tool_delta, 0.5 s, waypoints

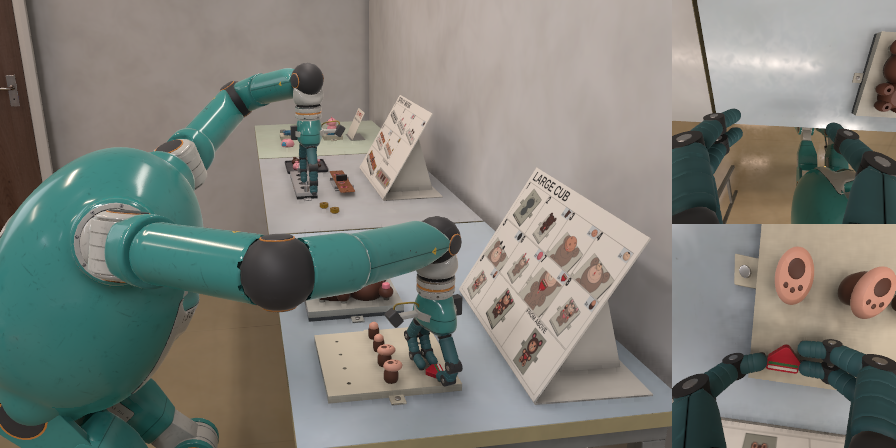R 148 583 942, 1 100 0, -37 0 93, 30, tips 0 -25 129, 12 21 130, -12 22 131. L -66 402 1488, 0 100 0, 14 0 -99, 94, tips 0 56 146, 12 -55 147, -12 -55 147. Base. Camera 596, -1 32 95, 100 2 0

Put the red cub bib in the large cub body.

R501499479500500500493t500503499i500497500m500496499 L500500500500500500501t500501500i500500500m500500500 B500500500
